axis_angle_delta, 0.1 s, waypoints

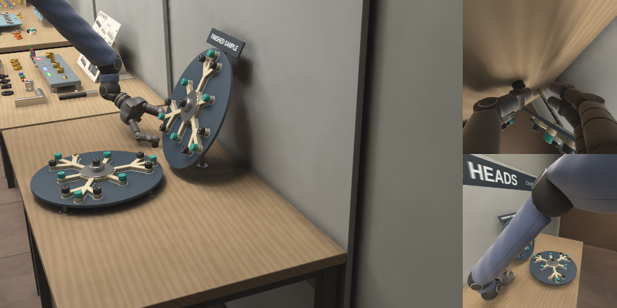R 515 -1046 46, -1 -90 -43, 77 -28 58, 28, tips 0 -25 176, 15 25 178, -15 26 178. Base. Camera -963 -2492 822, 73 56 -39, 60 -80 -2

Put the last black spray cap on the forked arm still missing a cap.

position: -0.5 2.3 0.9; rotation: 0.70 -0.44 -0.56 0.7; gripper: 4.6; thumb: 0.0 -1.7 0.3; index: 0.0 0.0 0.0; middle: 0.0 0.0 0.0
base: 0.0 0.0 0.0
